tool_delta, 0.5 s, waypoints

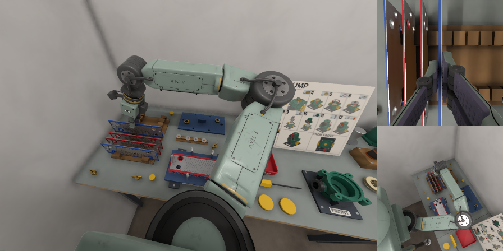R -238 392 368, -34 94 6, 17 0 99, 3. Base. Camera 518, 0 74 67, 100 0 0

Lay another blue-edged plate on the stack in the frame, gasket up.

R460480422531500511497 B499500500
